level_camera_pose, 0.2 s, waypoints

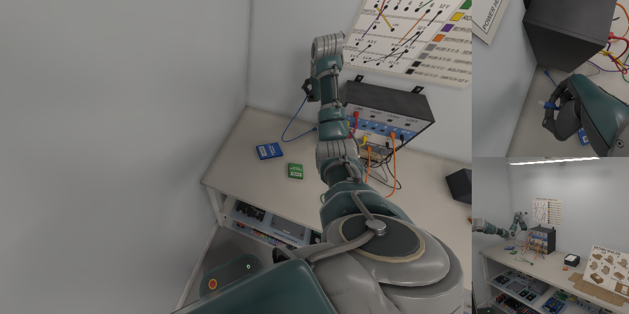R 296 422 619, -28 78 56, 74 55 -39, 0, tips 18 35 107, 19 55 109, 7 45 63, -10 43 55, -22 42 51. Base. Camera 632, 0 82 57, 100 0 0
R574606405472578556574555461000t500500500i500500500m500500500r500500500l500500500 B500500500

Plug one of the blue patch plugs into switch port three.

R571594405462571559568565466000t502509495i502491494m500501499l500500499
